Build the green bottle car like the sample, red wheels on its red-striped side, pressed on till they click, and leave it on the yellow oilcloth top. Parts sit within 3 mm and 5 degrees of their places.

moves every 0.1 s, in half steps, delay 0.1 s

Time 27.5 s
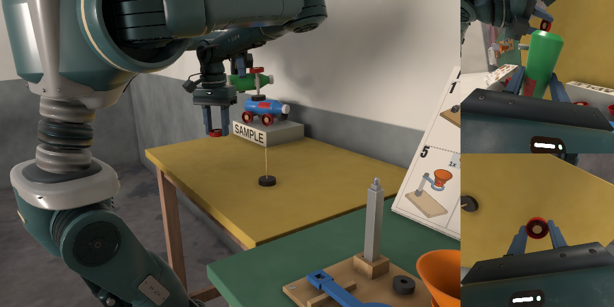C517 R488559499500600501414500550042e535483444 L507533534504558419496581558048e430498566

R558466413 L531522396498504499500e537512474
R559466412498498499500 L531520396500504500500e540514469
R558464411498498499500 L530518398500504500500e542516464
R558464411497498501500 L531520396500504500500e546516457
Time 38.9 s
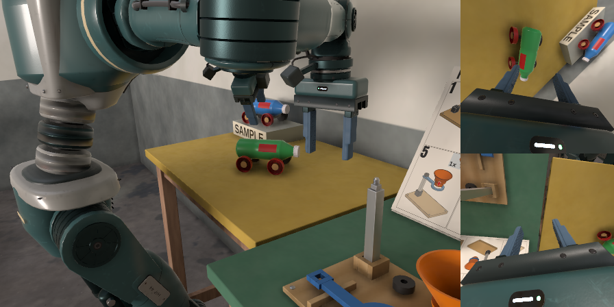C517 R538547408500600500428500570060e502492343 L513543484521584550532446577069e467480521

hold
hold
hold
hold
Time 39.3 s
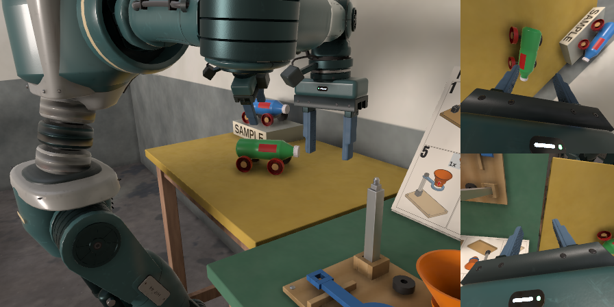C517 R538547408500600500428500570060e502492343 L513543484521584550532446577069e467480521

done
